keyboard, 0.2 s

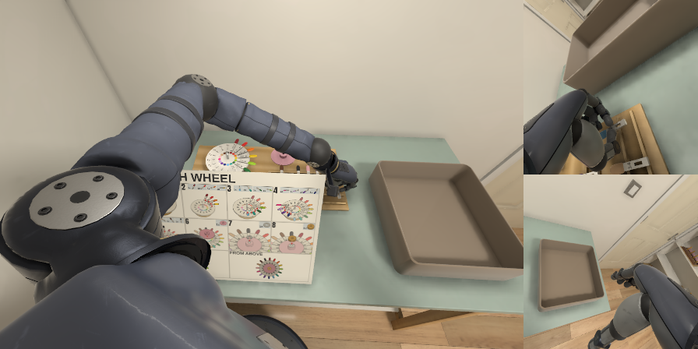R 422 226 114, 0 100 0, 68 0 74, 96, tips 15 -12 123, 21 106 124, 4 106 125, -13 107 122, -28 104 102. L 244 613 421, 1 100 8, -99 2 -13, 0, tips 17 -35 107, 19 -55 108, 6 -44 70, -10 -41 63, -21 -39 56. Base. Head 43 51. Camera 643, 0 78 62, 100 0 0

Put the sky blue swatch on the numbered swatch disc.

L> a9 r5 w10 q7
